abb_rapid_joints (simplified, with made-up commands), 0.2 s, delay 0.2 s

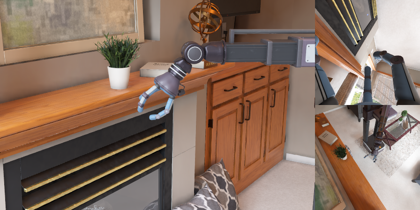R joints 49 80 122 0 -53 -100, 569 -598 1046, 40 -46 -79, 66 75 -10, 95, tips 0 -109 129, 21 12 147, -28 17 147. Torso joints 751. Camera 1976 352 1473, -82 -53 -23, -54 84 1
MoveAbsJ [49.1,80.1,122.1,0.3,-52.6,-99.6], v10, fine, tool0;
g_MoveTo 94.8;
Set_thumb [0.0,-109.0,128.8];
Set_index [21.2,12.3,146.7];
Set_middle [-28.2,16.5,146.9];
Set_torso [751.4];

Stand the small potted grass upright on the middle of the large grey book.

MoveAbsJ [56.8,66.5,107.6,0.2,-41.6,-95.6], v300, fine, tool0;
g_MoveTo 94.5;
Set_thumb [0.0,-108.5,129.3];
Set_index [21.0,12.1,146.6];
Set_middle [-28.6,16.5,147.7];
